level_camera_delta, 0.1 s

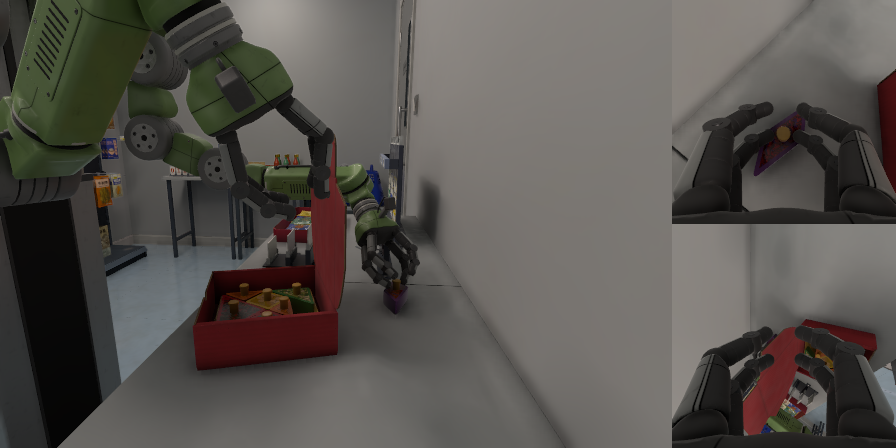R -39 54 384, 44 85 29, -85 50 -17, 24, tips 18 -20 146, 18 20 147, -18 20 147, -18 -20 146. L 126 262 682, 34 65 -68, -90 0 -45, 25, tips 18 21 146, 18 -20 146, -18 -19 146, -18 19 146. Base. Camera 1083, 0 23 97, 100 -1 0

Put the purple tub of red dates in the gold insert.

R500500500500500500501t500500500i500500499m500500501r500500500 L500492500500500500501t500500500i500498500m500499500r500501500 B500500500
